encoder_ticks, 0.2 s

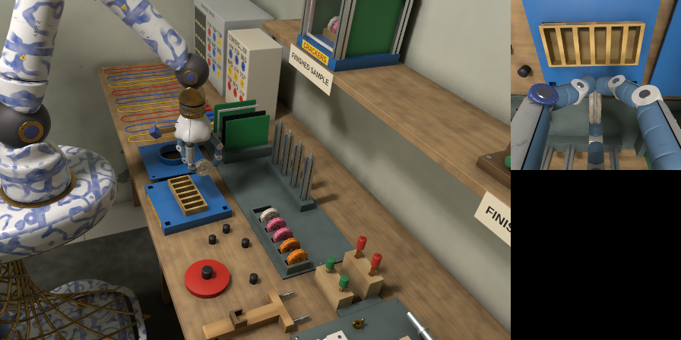R joints -22 16 -34 125 14 42 -84, 412 -55 112, 0 0 -100, 46 89 0, 32, tips 0 -8 146, 6 4 146, -49 28 148. Torso joints 471. Base. Camera 168 -888 737, 36 72 -59, 91 -40 7
1803,2233,1661,3472,2203,2526,1090,32,0,-8,146,6,4,146,-49,28,148,471,0,0,2048

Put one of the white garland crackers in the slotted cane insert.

1738,2179,1665,3554,2165,2490,1173,17,0,-5,144,1,3,144,-46,26,148,471,0,0,2048
